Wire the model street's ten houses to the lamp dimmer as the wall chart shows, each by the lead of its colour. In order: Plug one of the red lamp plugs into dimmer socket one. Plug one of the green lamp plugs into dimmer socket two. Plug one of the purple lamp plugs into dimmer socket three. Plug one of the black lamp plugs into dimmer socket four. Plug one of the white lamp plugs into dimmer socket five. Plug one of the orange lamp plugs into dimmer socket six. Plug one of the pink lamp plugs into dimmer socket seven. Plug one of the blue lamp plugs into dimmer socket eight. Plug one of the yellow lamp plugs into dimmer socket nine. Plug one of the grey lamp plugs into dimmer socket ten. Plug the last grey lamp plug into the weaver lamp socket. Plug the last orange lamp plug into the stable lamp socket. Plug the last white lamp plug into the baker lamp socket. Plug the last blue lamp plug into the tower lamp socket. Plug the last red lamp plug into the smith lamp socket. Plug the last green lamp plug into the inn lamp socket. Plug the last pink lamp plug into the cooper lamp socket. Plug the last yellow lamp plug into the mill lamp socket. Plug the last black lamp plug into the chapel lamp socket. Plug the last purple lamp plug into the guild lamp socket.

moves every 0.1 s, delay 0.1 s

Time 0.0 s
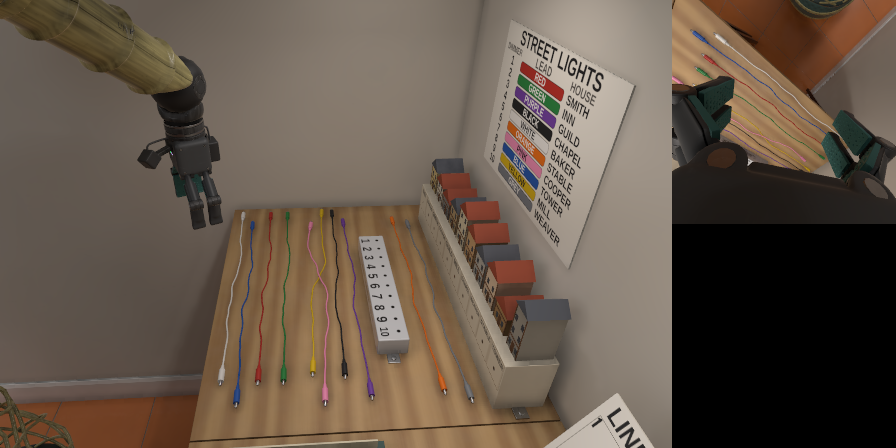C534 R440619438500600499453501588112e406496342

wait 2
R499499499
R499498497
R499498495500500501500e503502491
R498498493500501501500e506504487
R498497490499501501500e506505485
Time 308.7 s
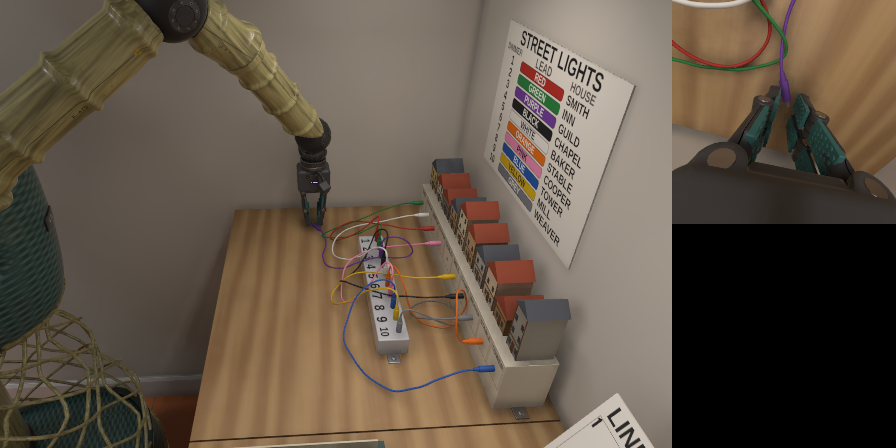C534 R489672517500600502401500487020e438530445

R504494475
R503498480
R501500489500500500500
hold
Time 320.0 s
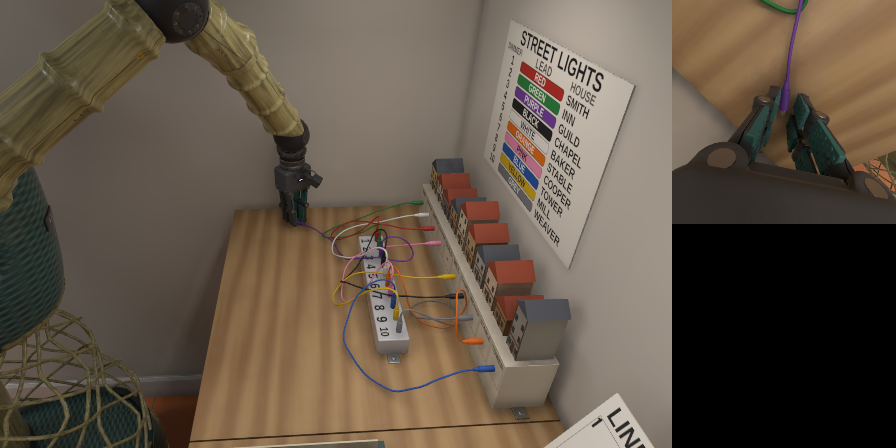C534 R476673520500600500427500432020e440530441

R513493485
R511497488501500501500
R506499494
hold
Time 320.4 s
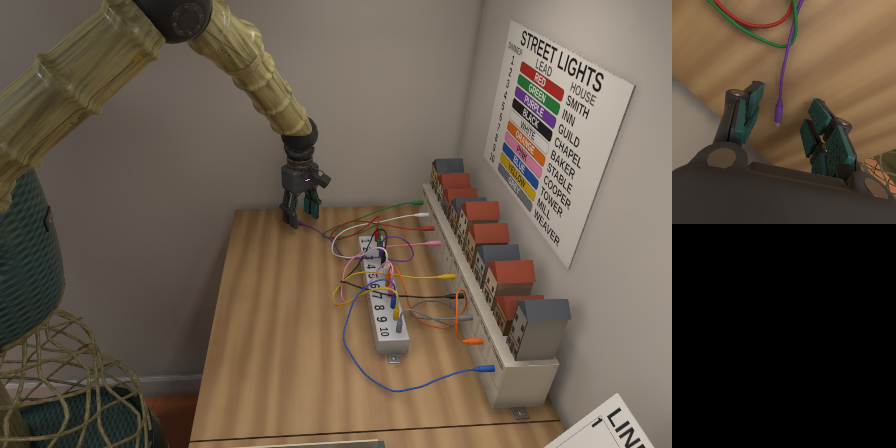C534 R481671514499600502427501432060e443529434

hold
hold
R501501501500497500460
R502503502500493501460
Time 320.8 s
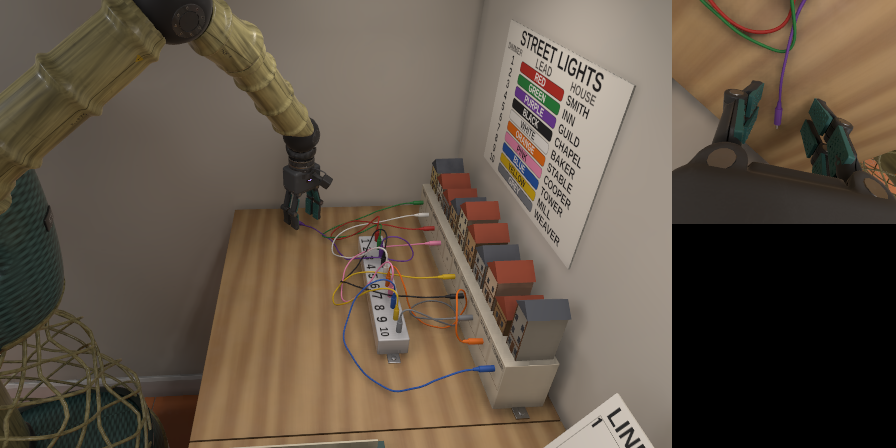C534 R482671514499600502428501431057e444530434

R502504503499490501461
R503504503499489500500
R502504502500491500500
R500505500
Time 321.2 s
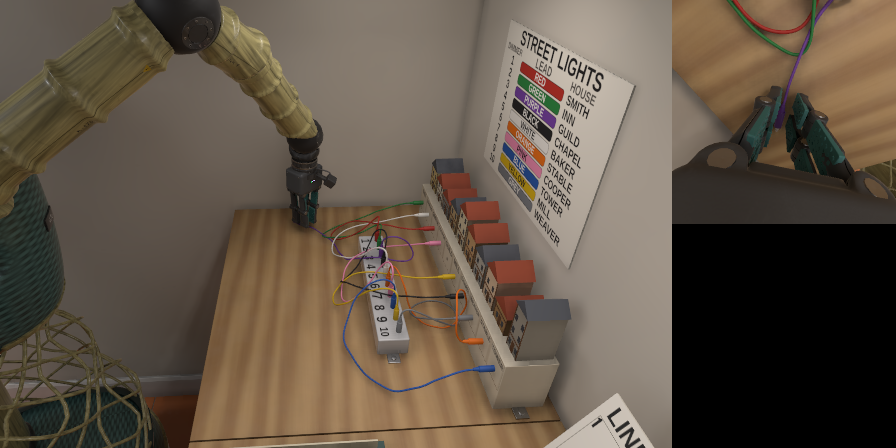C534 R483673515498600501439499421018e447533433

R500506500
R500505500
R500505501
R500505500
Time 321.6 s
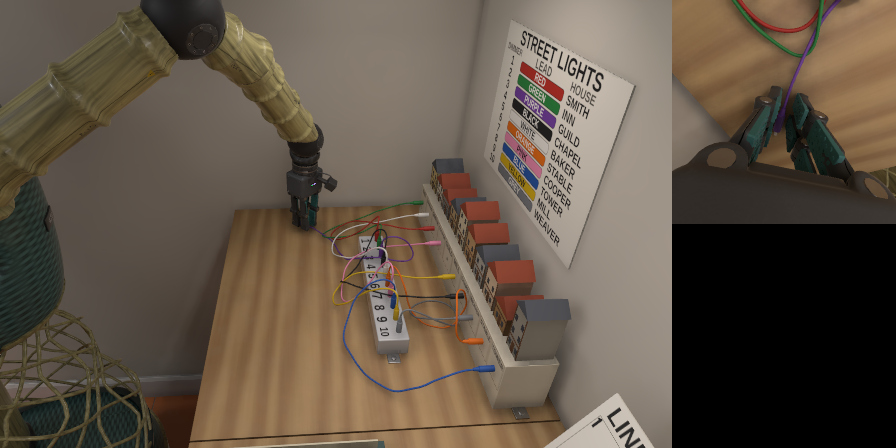C534 R483675515497600501439499421018e448535434

R500506500
R499506500
R500500500
hold
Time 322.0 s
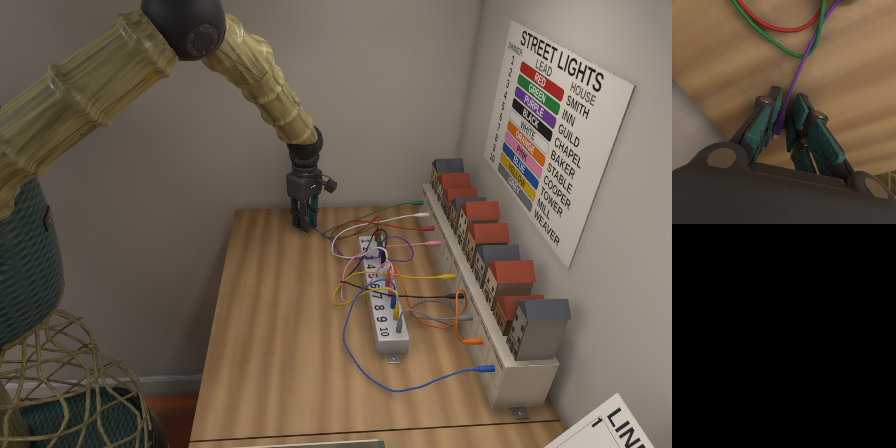C534 R483676515498600501439500421018e447535435

R500500500
hold
hold
hold
hold
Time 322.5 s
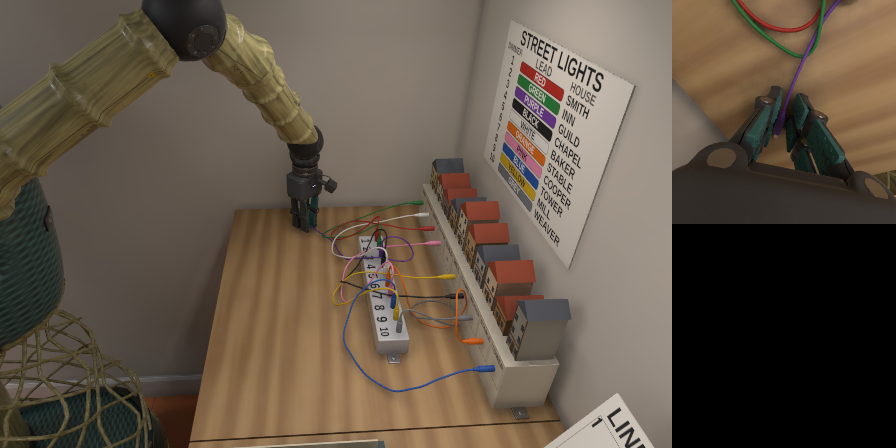C534 R483676515498600501439500421018e448535434

R500499500500500500483
hold
hold
hold
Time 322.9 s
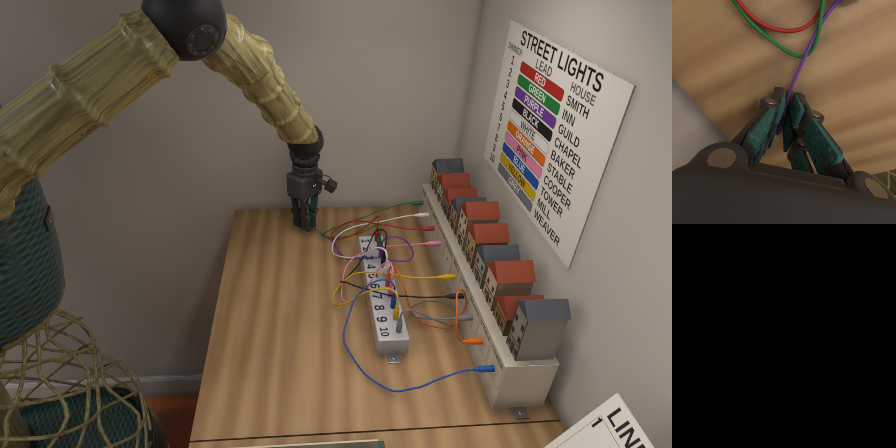C534 R483676515498600501439500421010e448535434

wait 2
R499493500
R500484500
R502471498500503500500
R504460496500507500500
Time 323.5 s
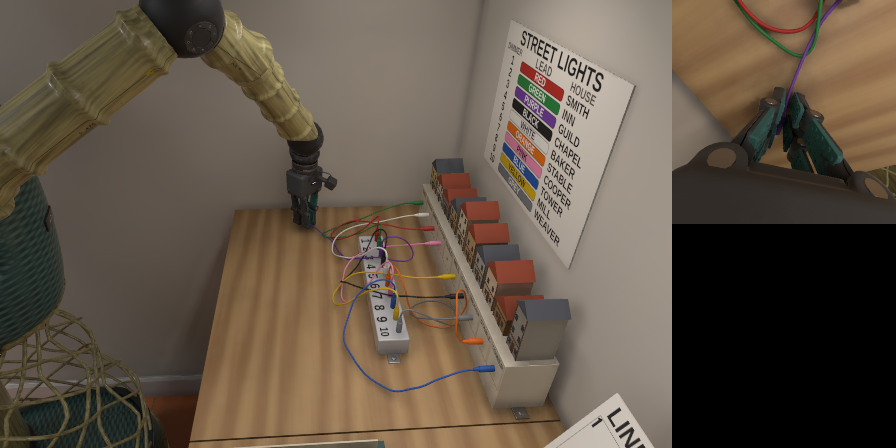C534 R483671515498600501439500421010e446531432

R508451492500512500500
R511449489500517501500
R513451488500520501500
R516456486499522501500
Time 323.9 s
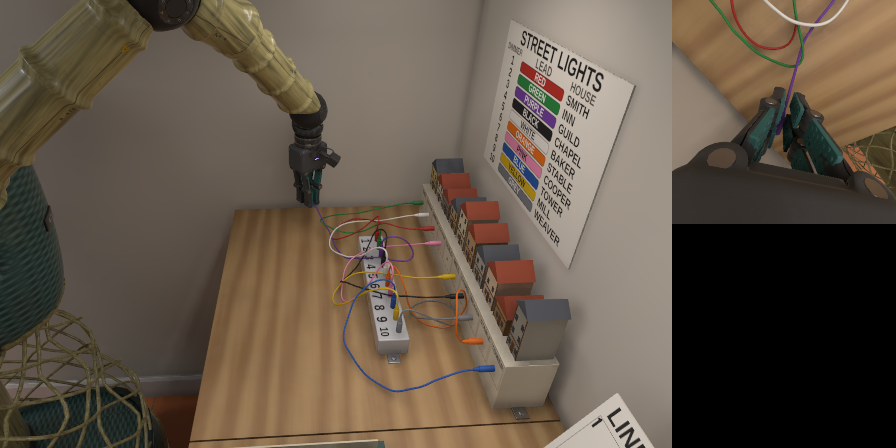C534 R487650511498600502424500436010e439519425

R521467481499525501500
R526479477499528500500
R531491473500532500500
R534498471500534500500
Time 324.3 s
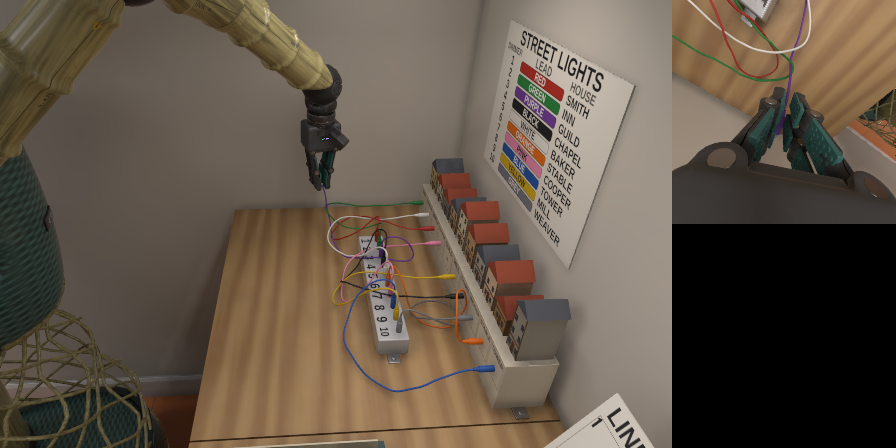C534 R497638502499600503404499470010e435513421

R535500469499534500500
R535500469499534500500
R534500469499534500500
R534500469499534499500
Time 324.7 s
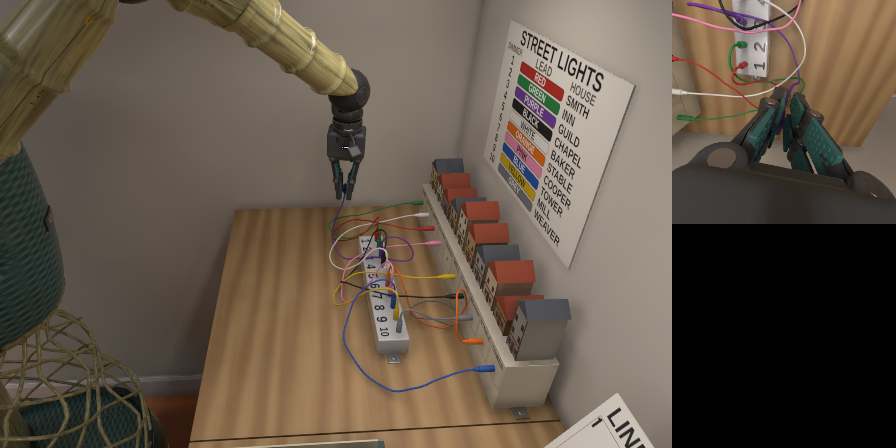C534 R512637489500600503403499522010e436514421

R535501469500534499500
R535501469500534500500
R535501468499534500500
R535500469499534500500
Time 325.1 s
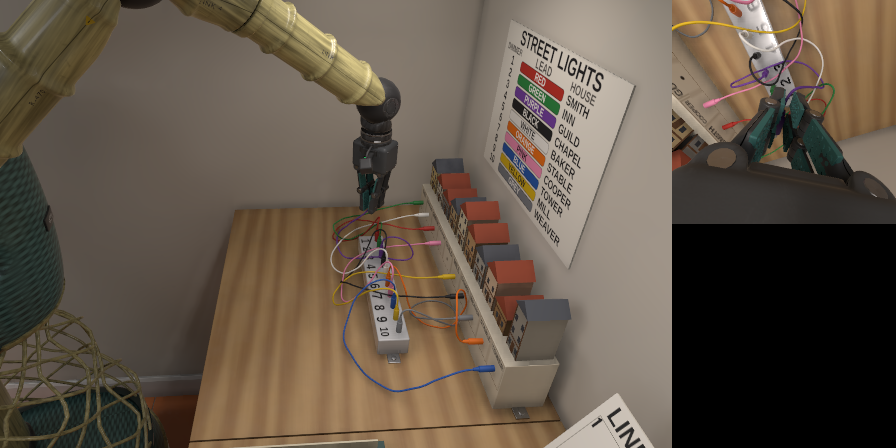C534 R527638475501600503426499568010e438517422

R533501471499534500500
R531506472499532499500
R527517475500529499500
R521530480500525500500
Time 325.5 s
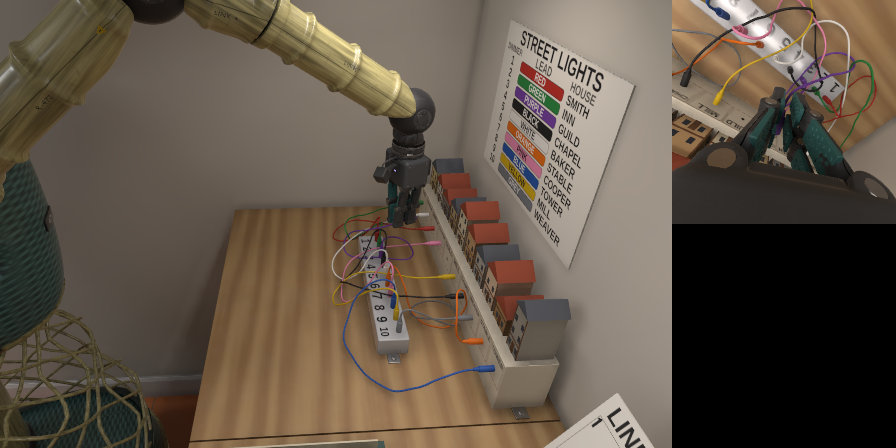C534 R541639462502600501468500595010e443523424

R515540487499518500500
R509542493499511499500
R503532497500505499500
R500520499
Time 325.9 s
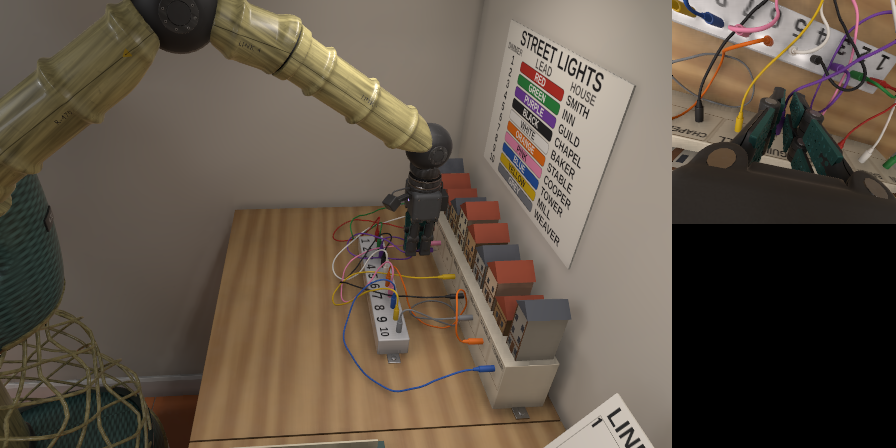C534 R547656457502600500492500600010e449533427

R499509500
hold
hold
hold
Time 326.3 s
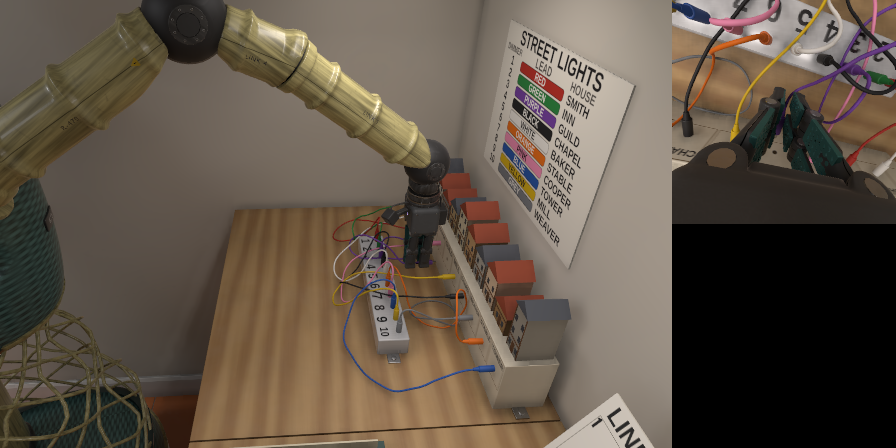C534 R547660457503600500492500600010e450534427

hold
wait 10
R502500501
R504499502
R505500502
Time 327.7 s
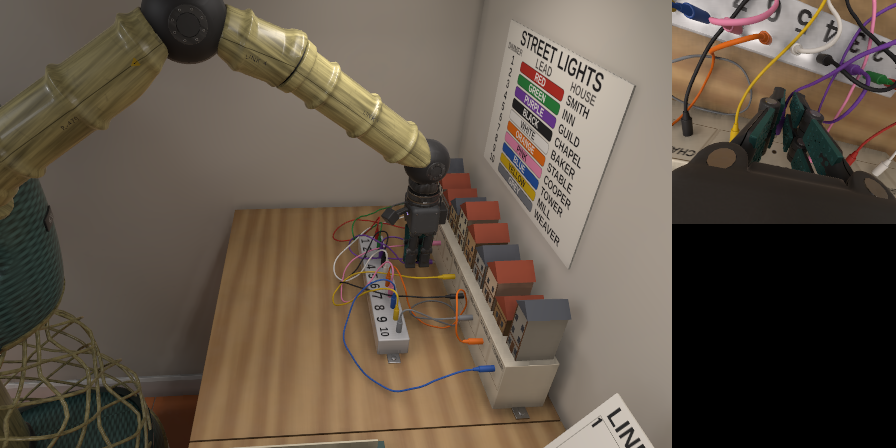C534 R547659457503600501492500600010e450535427

R505500502
R506499502500501499500
R506499502
R505500503
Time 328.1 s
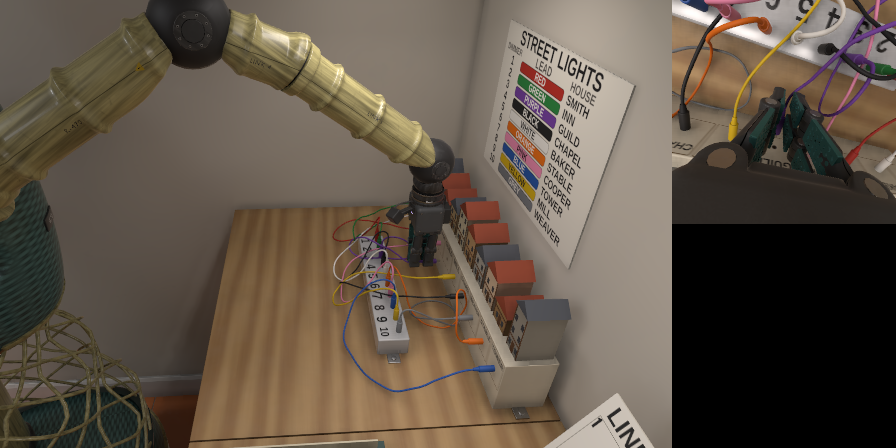C534 R550659458503600500493500600010e451537428

R505500503
R505500502
R505500501
R505499501
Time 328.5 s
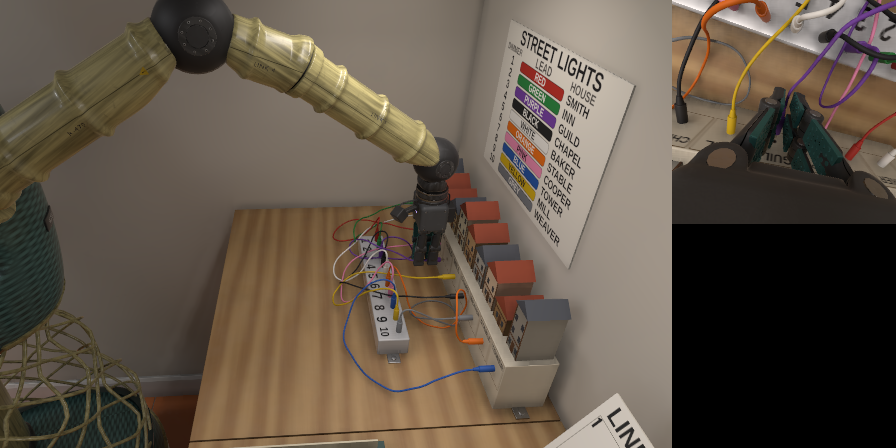C534 R552660459503600500493500600010e452539428

R506499501
R506499501
R506501500
R507501500
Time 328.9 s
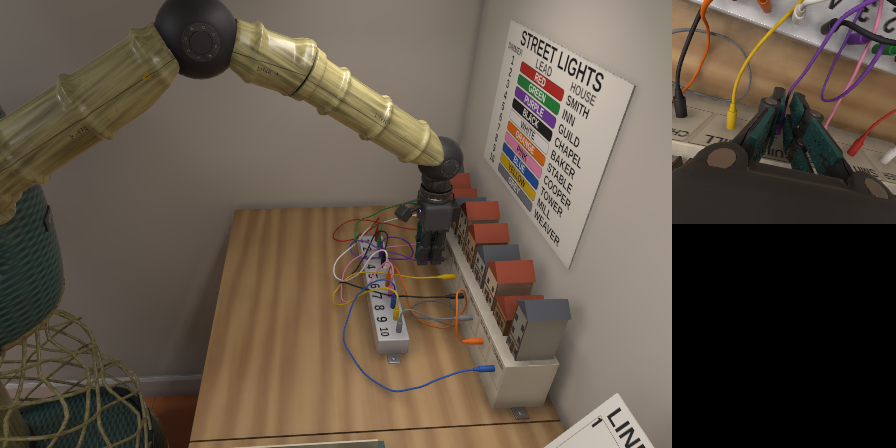C534 R554659459503600500493500600010e453541428

R508501501
R510501501
R508501500
R506501500
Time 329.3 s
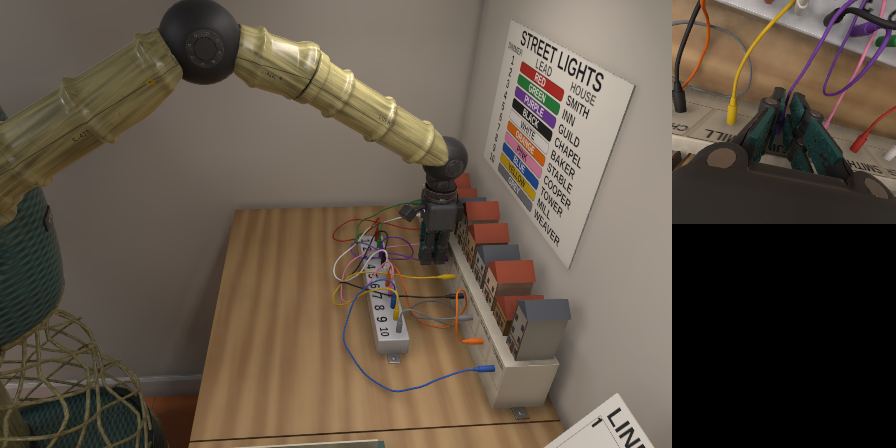C534 R556659459502600500493500600010e455543428

hold
hold
R503500500
R500500500499500499510
R500500500499500499509
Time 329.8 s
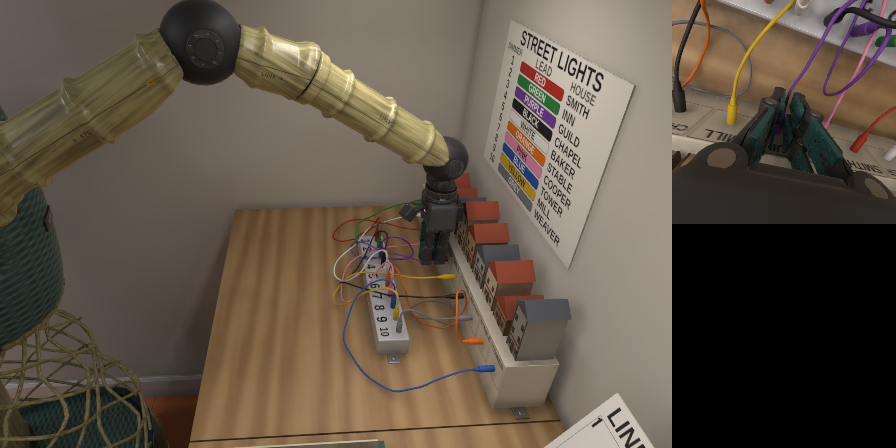C534 R556659459502600500492500600010e454542428

hold
hold
R499498500
R498494500
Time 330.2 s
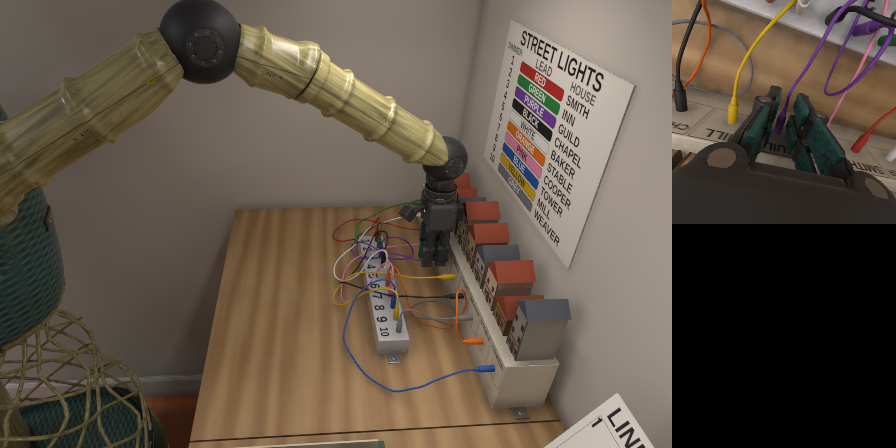C534 R556659459503600500493501600019e454542429

R496486500
R491472500
R486459500
R478449499
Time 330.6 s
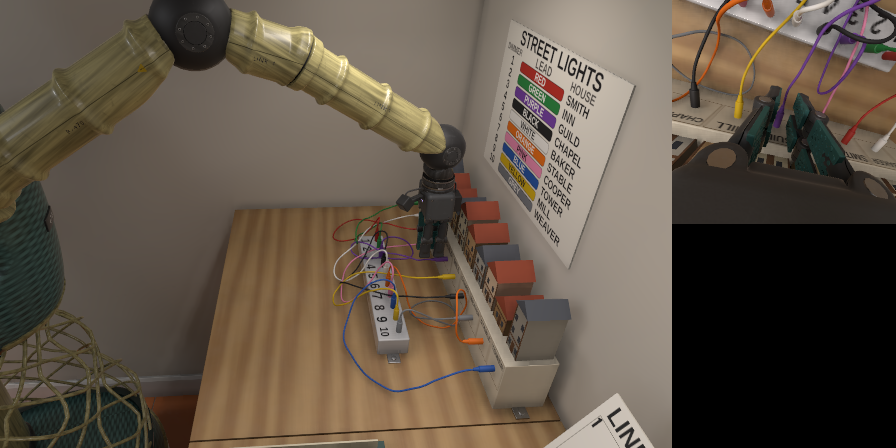C534 R552648459503600500493501600019e449533428

R469447498500500500540
R457454496500500500540
R447464495500500501540
R438472494500500501540
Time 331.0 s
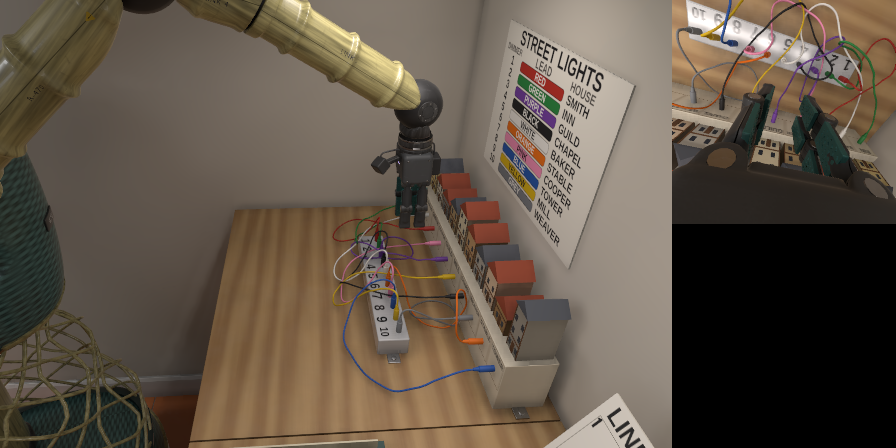C534 R535629457504600500493500600060e432512426

R433478493500500501540
R431481492500500501538
R435482492
R450487494
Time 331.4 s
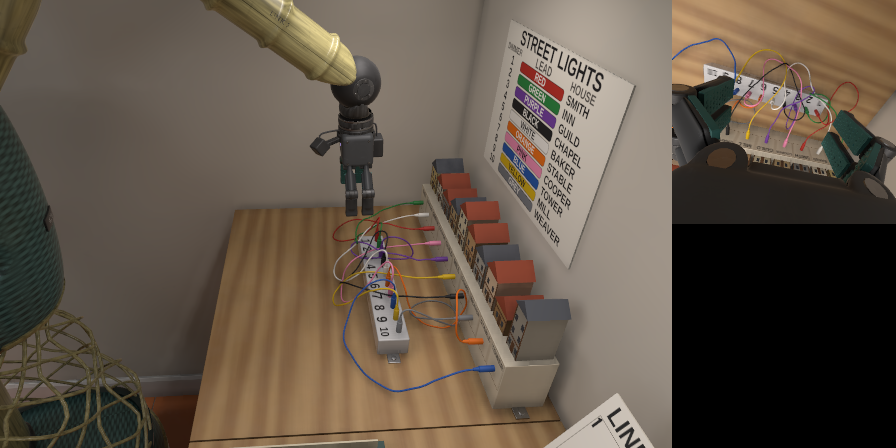C534 R506620454505600501493500600112e409494422

R467492497
R485497499
hold
hold
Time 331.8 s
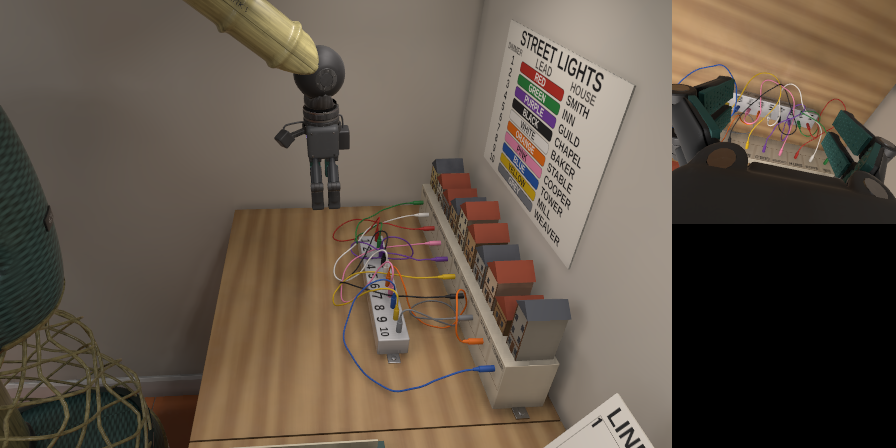C534 R498617453504600500493500600112e402490421

hold
hold
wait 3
R499500500
hold
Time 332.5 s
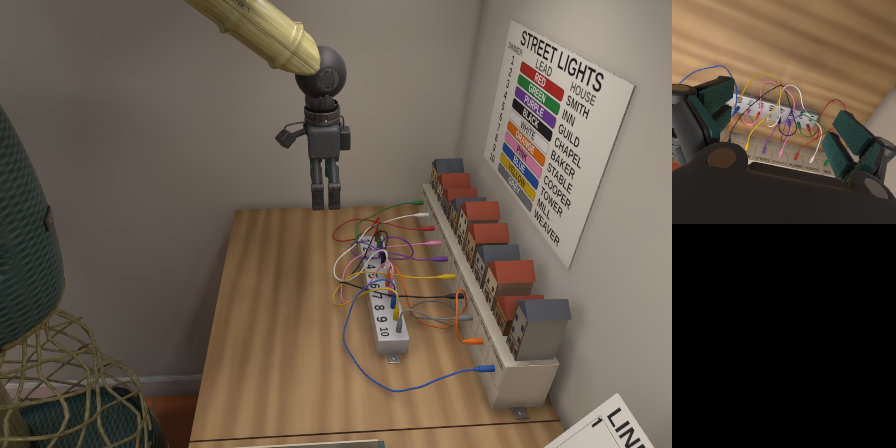C534 R498618453503600500493500600112e402490421

hold
hold
hold
hold
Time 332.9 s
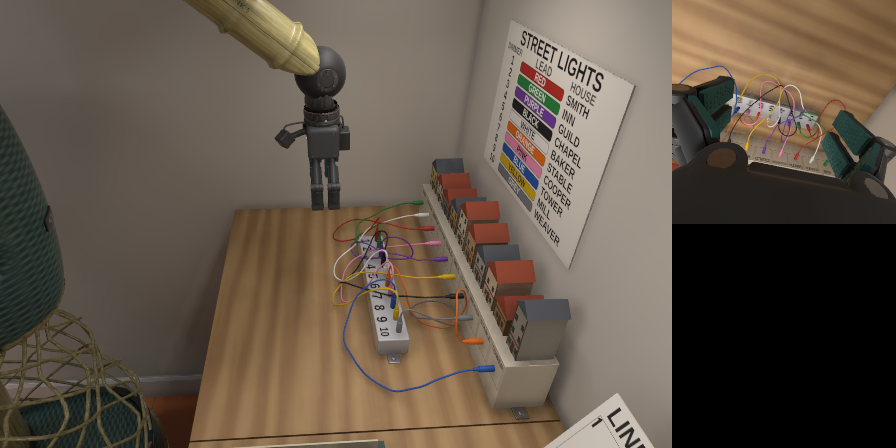C534 R498618453503600500493500600112e402490421

hold
hold
hold
hold
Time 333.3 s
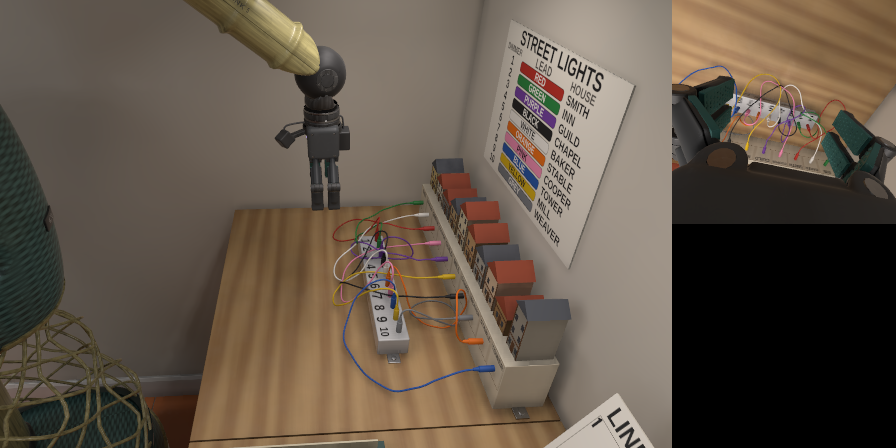C534 R498618453503600500493500600112e402490421

done
